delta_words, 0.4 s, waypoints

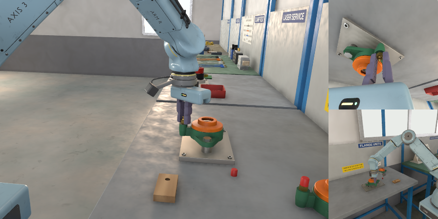R 53 239 735, 1 100 0, -66 1 75, 13. Camera 313, 1 28 96, 100 -2 0

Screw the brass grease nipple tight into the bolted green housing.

R right 3 away 2 cw 47 close 4
